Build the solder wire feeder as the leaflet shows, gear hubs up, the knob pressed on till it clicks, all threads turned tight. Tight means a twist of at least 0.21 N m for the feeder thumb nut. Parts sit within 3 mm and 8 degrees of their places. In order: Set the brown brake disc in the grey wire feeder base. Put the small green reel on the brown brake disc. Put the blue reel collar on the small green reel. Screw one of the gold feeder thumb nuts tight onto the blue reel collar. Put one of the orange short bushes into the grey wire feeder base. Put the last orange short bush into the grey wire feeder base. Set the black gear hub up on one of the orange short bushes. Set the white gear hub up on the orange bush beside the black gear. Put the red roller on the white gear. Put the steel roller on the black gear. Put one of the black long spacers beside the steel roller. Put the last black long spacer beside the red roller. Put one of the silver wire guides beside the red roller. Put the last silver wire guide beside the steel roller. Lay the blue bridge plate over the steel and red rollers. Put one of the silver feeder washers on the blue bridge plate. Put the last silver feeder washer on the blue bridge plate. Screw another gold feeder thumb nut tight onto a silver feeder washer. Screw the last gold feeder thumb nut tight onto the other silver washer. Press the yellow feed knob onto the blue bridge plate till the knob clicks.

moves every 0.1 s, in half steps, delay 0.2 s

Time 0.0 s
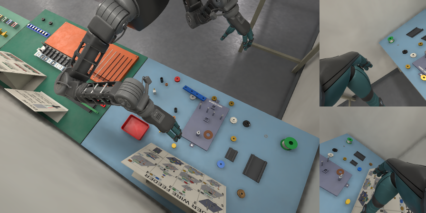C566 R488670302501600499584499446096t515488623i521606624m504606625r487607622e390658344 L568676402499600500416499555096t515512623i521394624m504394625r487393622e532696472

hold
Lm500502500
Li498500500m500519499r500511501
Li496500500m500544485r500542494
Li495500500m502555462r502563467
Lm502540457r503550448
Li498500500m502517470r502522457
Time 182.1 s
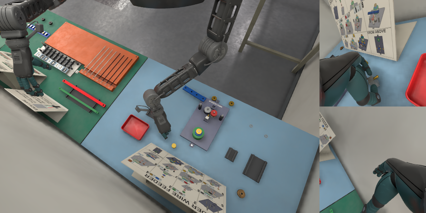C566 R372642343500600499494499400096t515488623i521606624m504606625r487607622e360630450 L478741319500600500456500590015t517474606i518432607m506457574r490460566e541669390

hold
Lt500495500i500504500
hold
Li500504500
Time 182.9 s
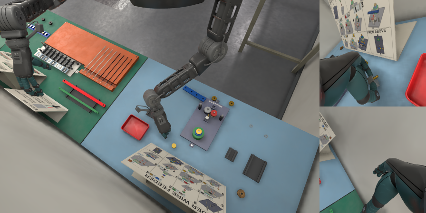C566 R372642343500600499494499400096t515488623i521606624m504606625r487607622e360630449 L478741319500600501456499590007t517469606i518438608m507457574r490460566e541669390

Li500500501
Lt501498498i501503498m500500499
Lt501494496i501507495m500500497r500500497
L502498500500498500500t501491495i502511494
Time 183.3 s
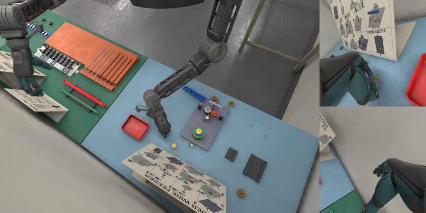C566 R372642343500600499494499400096t515488623i521606624m504606625r487607622e360630449 L478741319500600501456499590004t517468606i518439608m507457574r490460566e541669390

L510482504500496500500i502510495m500500497r500500497e518500495
L524462509500492500500t501490496i502511495m500500497r500500497e538502492
L549450520498488500500m500500497e562508503
L573448532500486500500i502511494m500500497r500500497e575514520
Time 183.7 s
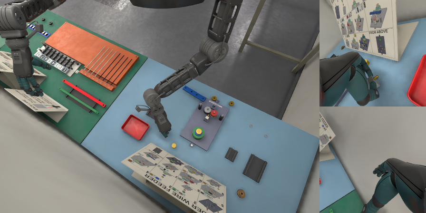C566 R372642343500600499494499400096t515488623i521606624m504606625r487607622e360630450 L480737320500600500453500588004t518467606i518440608m507457570r490460562e545669389

L588454542500484500500e582516534
L594458545500482500500m500500497r500499497e582512538
L596460545500480500500e576512548
L598462545502482500500m500500497r500499498e572508552
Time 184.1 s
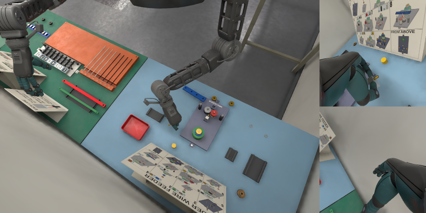C566 R372642343500600499494499400096t515488623i521606624m504606625r487607622e360630450 L496727327499600499444500583004t518467606i518441608m507457567r490459559e561672395

L598464545502482498500
L598464543500482498500m500499498r500499499
L598468543500482498500
L600474545500482500500
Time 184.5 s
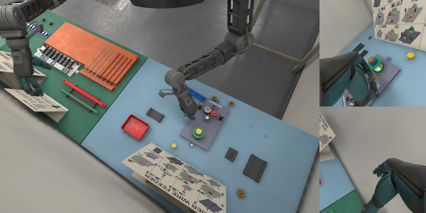C566 R372642343500600499494499400096t515488623i521606624m504606625r487607622e360630450 L516720336499600500434500575004t518467606i518441608m507456564r490458556e576673405

L602486547500480500500e576478548
L600500545500482498500
L592524541502482498500
L580548536502482500500
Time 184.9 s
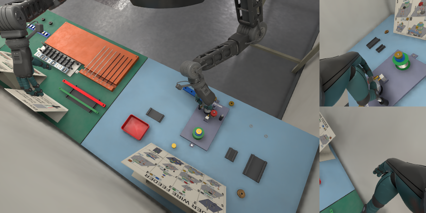C566 R372642343500600499494499400096t515488623i521606624m504606625r487607622e360630450 L536716345499600499425500566004t518467606i518441608m507456563r490458556e592668415

L555564527500484500500
L533568516500486498500
L514560505500490500500e492504506
L506546500500492500500e492506500
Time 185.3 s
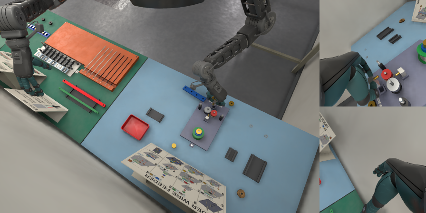C566 R372642343500600499494499400096t515488623i521606624m504606625r487607622e360630450 L549728351500600500418500557004t518467606i518441608m507456563r490458556e597666423

L502524500
hold
hold
hold
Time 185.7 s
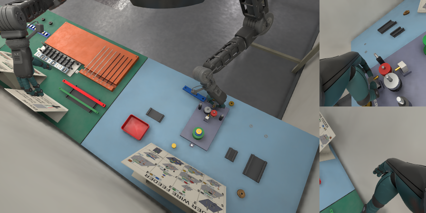C566 R372642343500600499494499400096t515488623i521606624m504606625r487607622e360630449 L549734351500600500416500554004t518467606i518441608m507456563r490458556e596667423

L502500500
L502502500500504498500
L502504502500506494500
L502508502
L500512500
L500512500
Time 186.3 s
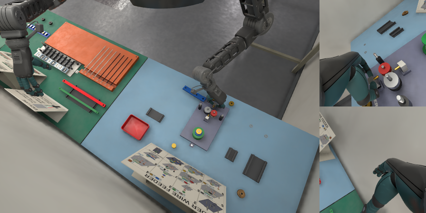C566 R372642343500600499494499400096t515488623i521606624m504606625r487607622e360630449 L550734351502600500417502556004t518467606i518441608m507456563r490458556e596667423

L500512500
L500496500
hold
hold
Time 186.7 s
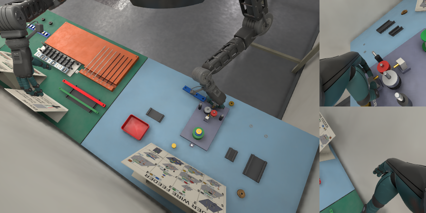C566 R372642343500600499494499400096t515488623i521606624m504606625r487607622e360630449 L550737351502600500417502556004t518467606i518441608m507456563r490458556e595667423

hold
L500500500
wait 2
L500498500498502500500
L500502500
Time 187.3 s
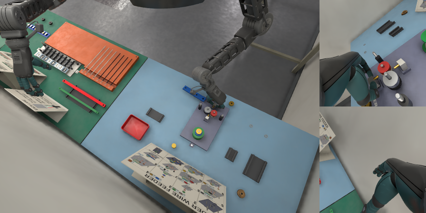C566 R372642343500600499494499400096t515488623i521606624m504606625r487607622e360630449 L550735351502600500417502556004t518467606i518441608m507456563r490458556e595667423

L500506500
L500510500
L500514500
L500514500
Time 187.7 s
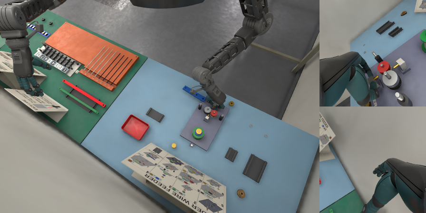C566 R372642343500600499494499400096t515488623i521606624m504606625r487607622e360630449 L549736351502600500418502557004t518467606i518441608m507456563r490458556e595667423

L500512500
L500500500
hold
hold
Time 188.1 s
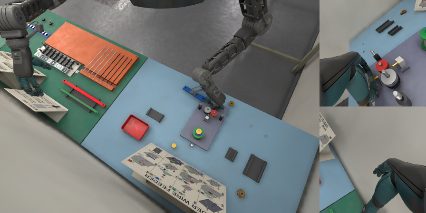C566 R372642343500600499494499400096t515488623i521606624m504606625r487607622e360630449 L549738351503600499418502557004t518467606i518441608m507456563r490458556e595667423

hold
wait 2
Lt499491496m500499500r500499499
L500498500t500495498i501505497r500499500
Lt500501500i500499500m500501500r500501500
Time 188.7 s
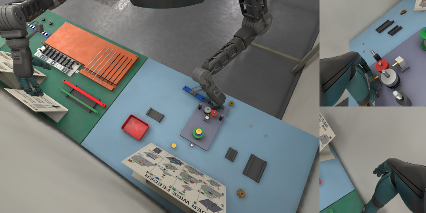C566 R372642343500600499494499400096t515488623i521606624m504606625r487607622e360630449 L549738351503600499418502557004t518467606i518441608m507456563r490458556e595667423

Lt501503500i500498500m500501500r500501501
L500496500t500505500i499496500
L500480500500506500500t499512499i499488499m500500503r500501503
L498466502500512500500t499510501i499487500m500500506r500501505
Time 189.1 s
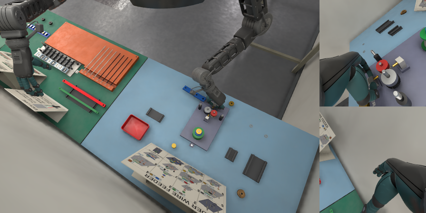C566 R372642343500600499494499400096t515488623i521606624m504606625r487607622e360630449 L549737351503600499418502557008t518470606i518438608m507456563r490458556e595667423

L494462508502522498500t499507501i499491500m500500507r500502506
L485470513502532498500t499502500m500500506r500501506
L479478519502538498500m500500505
L477482521502540500500r500500503
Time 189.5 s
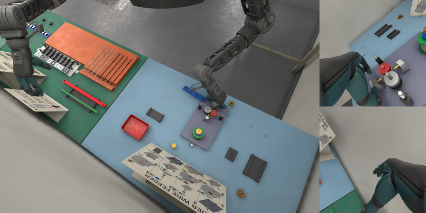C566 R372642343500600499494499400096t515488623i521606624m504606625r487607622e360630449 L549731352503600500425502566024t517480607i517426608m507456570r490460562e600664424

L475484523502540500500
L475486523502540500500m500500501e530476493
L473490525502538498500e528478491
L473490523502538498500
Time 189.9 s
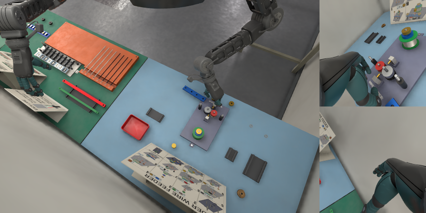C566 R372642343500600499494499400096t515488623i521606624m504606625r487607622e360630449 L544728356503600500446502584024t516480606i516426608m507456573r490460566e606660424

L473492523502538498500
L475492525502540498500
L475494525502540498500
L473496525502540500500
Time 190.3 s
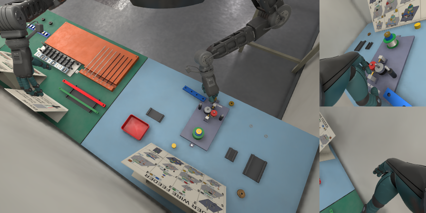C566 R372642343500600499494499400096t515488623i521606624m504606625r487607622e360630449 L538725362505600500473501596024t516480606i516426608m507456574r490460566e611656422

L471498523502538500500
L471500525502538498500
L473504525502538498500
L475508523500540498500
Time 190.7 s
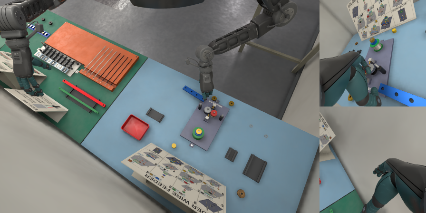C566 R372642343500600499494499400096t515488623i521606624m504606625r487607622e360630449 L533725366506600500497500600024t516480606i516426608m507456574r490460566e614653421

L477514521500540498500
L479520521502538498500
L481526517502538498500e509490482
L483530513500538500500e507490480
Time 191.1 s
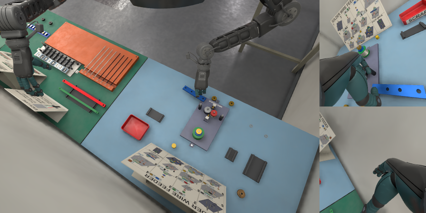C566 R372642343500600499494499400096t515488623i521606624m504606625r487607622e360630449 L528727371507600498525500597024t516480606i516426608m507456574r490460566e615651420

L490532510500540498500
L494534508500538498500
L496534504500538498500
L496532504500534500500
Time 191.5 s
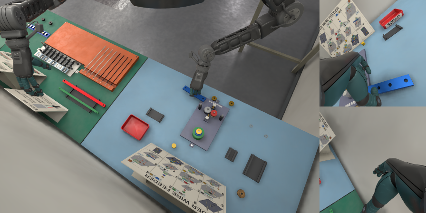C566 R372642343500600499494499400096t515488623i521606624m504606625r487607622e360630450 L525733373508600496550499587024t516480606i516426608m507456574r490460566e617650416

L498520500500522500500
hold
hold
hold
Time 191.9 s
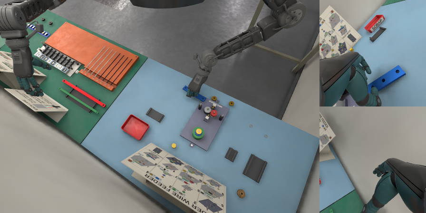C566 R372642343500600499494499400096t515488623i521606624m504606625r487607622e360630450 L525738374508600495566499575024t516480606i516426608m507456574r490460566e617649414

L500500500
L502504500504498500500
L502510500
L500512500
L500512500
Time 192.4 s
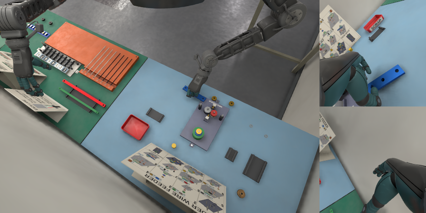C566 R372642343500600499494499400096t515488623i521606624m504606625r487607622e360630450 L525739374508600497565498576024t516480606i516426608m507456574r490460566e617649414

L500512500
L500512500
L500512502
L500512500
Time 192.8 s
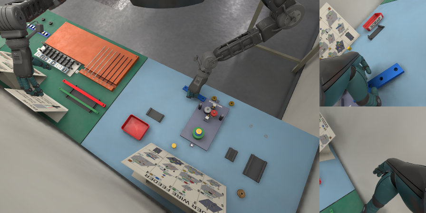C566 R372642343500600499494499400096t515488623i521606624m504606625r487607622e360630450 L525742374508600497565498576024t516480606i516426608m507456574r490460566e616650414

L500512498
L500512498
L500512500
hold
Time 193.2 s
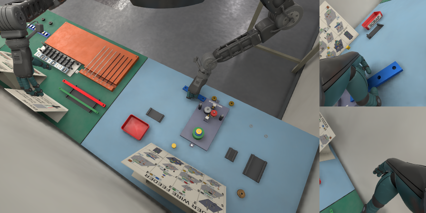C566 R372642343500600499494499400096t515488623i521606624m504606625r487607622e360630450 L525744374508600497565498576024t516480606i516426608m507456574r490460566e615651414

hold
L500500500
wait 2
Lt501496500i501505500
hold
Li501505500
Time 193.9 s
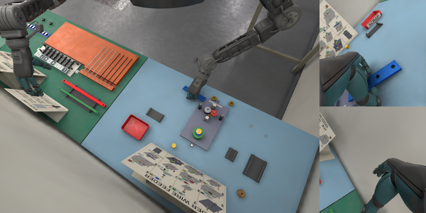C566 R372642343500600499494499400096t515488623i521606624m504606625r487607622e360630450 L525745374508600497565498576023t516480606i517427608m507456574r490460566e615652414

Lt500497500i500505500
Li500505500
Lt500498500i500505500
Lt500502500i500501500
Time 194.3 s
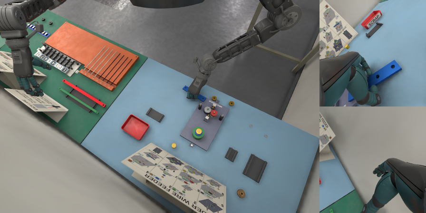C566 R372642343500600499494499400096t515488623i521606624m504606625r487607622e360630450 L525745374508600497565498576015t517475606i517434608m507456574r490460566e615652414

Lt500496498i501505497m500500499r500500499
Lt501489496i502510494m500500497r500500497
Lt502484495i503514493
L500488498m500500497r500500497
L502466498500498502500t502484494i503516493m500500497r500500497
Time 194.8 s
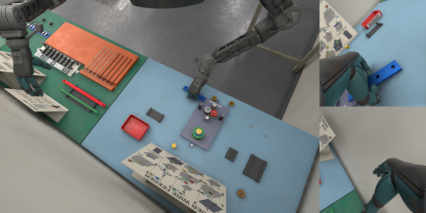C566 R372642343500600499494499400096t515488623i521606624m504606625r487607622e360630450 L525745374508600497565498576013t517474606i518435607m507456572r490460564e615652414

L509438486502496502500t501484493i502516492m500500497r500500497
L518418469502494504500m500500497r500500497
L531414445502492504500e537446472
L542426428502490504500m500500497r500499497e536442468
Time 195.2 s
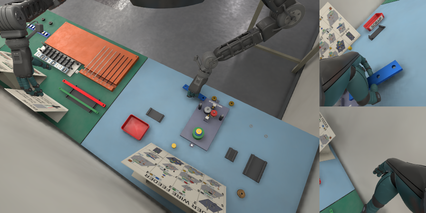C566 R372642343500600499494499400096t515488623i521606624m504606625r487607622e360630450 L526737372507600497564498577013t518474607i518435608m507456568r490460560e619646413

L550446414502490504500e530444467
L555462409502492506500m500500497
L554480411502492504500m500499498r500499499
L548498420502492504500
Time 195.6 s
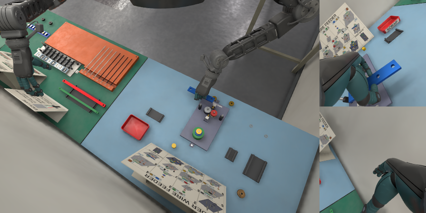C566 R372642343500600499494499400096t515488623i521606624m504606625r487607622e360630450 L534723357504600499559499581013t518473607i517435608m507456565r490459557e625635407

L535516440502492504500
L522528465m500500499r499499499
L509526484
hold
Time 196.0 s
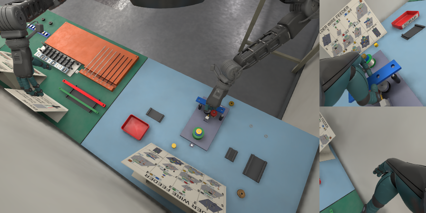C566 R372642343500600499494499400096t515488623i521606624m504606625r487607622e360630450 L543724343501600500555499584013t518473607i517435608m507455563r490458556e625633404

L500504498
hold
hold
hold
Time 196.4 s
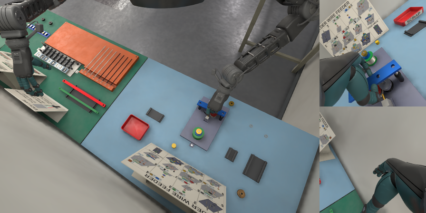C566 R372642343500600499494499400096t515488623i521606624m504606625r487607622e360630450 L543727342501600500554499584013t518473607i517435608m507455562r489457556e625634404

L502502500504504500500
L504504500506508500500
L506506498506506500500
L502510500
L500512502
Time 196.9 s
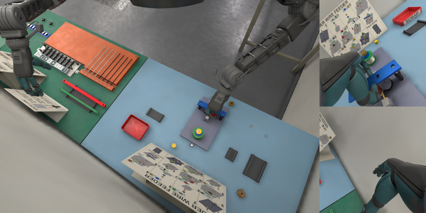C566 R372642343500600499494499400096t515488623i521606624m504606625r487607622e360630450 L544727342500600503557497582013t518473607i517435608m507455562r489457556e625633402

L498512502
L500512500
L500512498
L500512500
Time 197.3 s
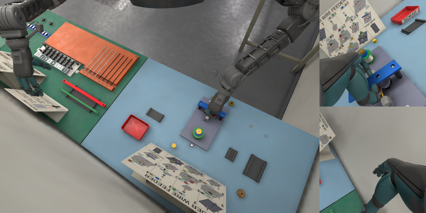C566 R372642343500600499494499400096t515488623i521606624m504606625r487607622e360630450 L544729342500600504557497582013t518473607i517435608m507455562r489457556e624635402

L500512500
L500512500
L500510500
L502510500
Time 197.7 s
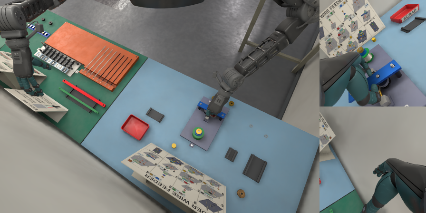C566 R372642343500600499494499400096t515488623i521606624m504606625r487607622e360630450 L544732342500600504557497582013t518473607i517435608m507455562r489457556e623636402

L502512500
L500512500
L498508500t499485492
L500500500
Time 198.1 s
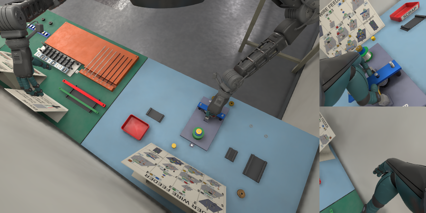C566 R372642343500600499494499400096t515488623i521606624m504606625r487607622e360630450 L544734342500600504557497582013t518473607i517435608m507455562r489457556e623637402

hold
hold
hold
hold
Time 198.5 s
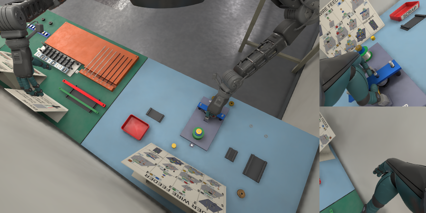C566 R372642343500600499494499400096t515488623i521606624m504606625r487607622e360630450 L544734342500600504557497582013t518473607i518435609m507455562r489457556e623637402

hold
L500498500t500487495i503514493
Lt500494498i501506498
Lt500501500i500499500
L500496500t499503500i499497500
L502476500500502500500t499505500i499495500
L508454498498506500500t499506500i499493499m500501504r500501504
L531440489498510502500t500502499i500496499m500501506r501502506
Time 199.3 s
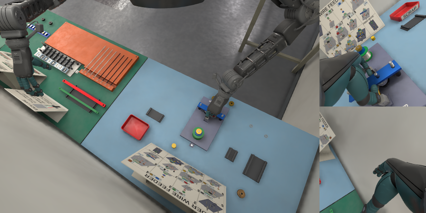C566 R372642343500600499494499400096t515488623i521606624m504606625r487607622e360630450 L544733342500600504558497582018t517476607i517432609m507455562r489457556e623636402

L555442481498514502500m500500507r501503507
L579466472498518502500m500500506r500501505
L590492468498518502500t500499500m499500505r500500504
L580510470498514502500m499500504
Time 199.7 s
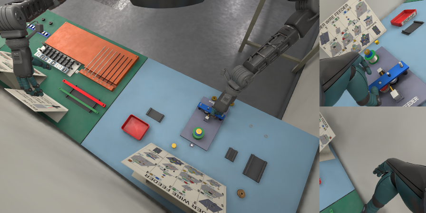C566 R372642343500600499494499400096t515488623i521606624m504606625r487607622e360630450 L556723337500600502566499575021t517479606i517428608m507456571r490460564e629624402

L561514475498512502500m500500502r500500502
L549516482498510502500e501478480
L549516482498510500500e499482480
L551516480498508500500e498494490
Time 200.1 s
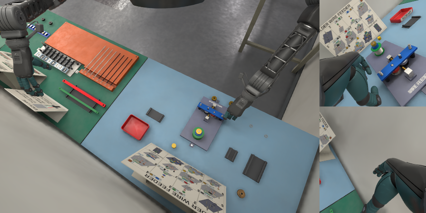C566 R372642343500600499494499400096t515488623i521606624m504606625r487607622e360630450 L568725333498600500572501569021t517478607i517428608m506456574r490460566e631617399

L547520482500508500500e498510504
L545522484500510502500e497520512
L547522484500512502500e495530514
L561530477498514502500e489542513
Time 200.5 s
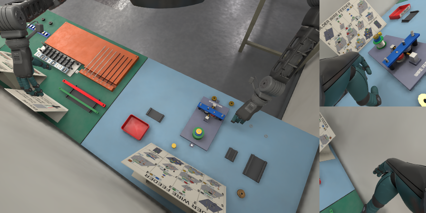C566 R372642343500600499494499400096t515488623i521606624m504606625r487607622e360630450 L578729329498600500576502565021t517478607i517428608m506456574r490460566e630619399

L573540474496514502500
L567548475496514502500
L553548481498514500500
L533544488498512500500
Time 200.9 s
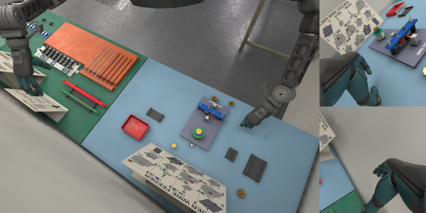C566 R372642343500600499494499400096t515488623i521606624m504606625r487607622e360630450 L590736324496600498581504558021t517478607i517428608m506456574r490460566e627628400

L518534493
L508522498500504500500
hold
hold
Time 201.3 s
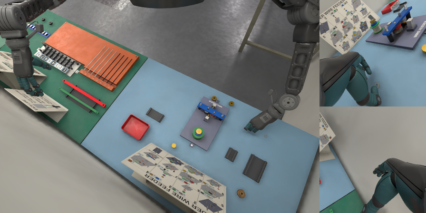C566 R372642343500600499494499400096t515488623i521606624m504606625r487607622e360630450 L594743323496600498585505553021t517478607i517428608m506456574r490460566e623635398

hold
hold
L500502502t500495500i500505500
L504506504
L504508504i500505500
